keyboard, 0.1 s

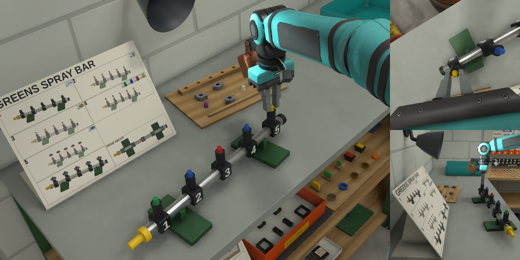R 134 655 930, 0 100 0, -87 0 -49, 19. Base. Camera 782, -6 61 79, 99 10 0

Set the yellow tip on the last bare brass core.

> a1 r4 z7
